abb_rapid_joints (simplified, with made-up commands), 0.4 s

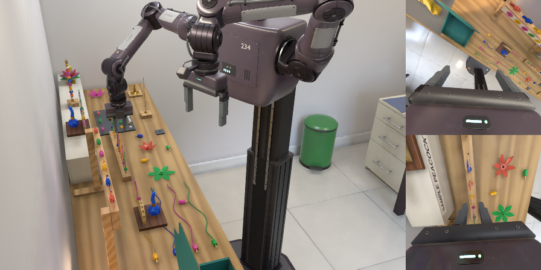R joints 77 101 -111 106 -58 -11 -148, 266 -523 184, -2 -8 -100, -88 48 -2, 26. L joints 149 27 -127 104 -75 48 156, 452 145 560, 0 0 -100, 0 -100 0, 110. Torso joints 924. Base. Camera 1202 837 1083, -63 -59 -50, -68 73 0
T_ROB_R: MoveAbsJ [76.9,100.7,-110.9,106.0,-58.1,-10.8,-148.0], v10, fine, tool0;
T_ROB_R: g_MoveTo 25.8;
T_ROB_L: MoveAbsJ [149.3,26.9,-127.0,103.5,-74.7,48.3,155.8], v10, fine, tool0;
T_ROB_L: g_MoveTo 110.0;
Set_torso [923.7];
Set_base [0.0,0.0,0.0];

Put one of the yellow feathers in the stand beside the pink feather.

T_ROB_R: MoveAbsJ [71.0,98.2,-110.1,97.3,-60.8,-22.4,-151.3], v300, fine, tool0;
Set_base [0.2,0.0,0.0];
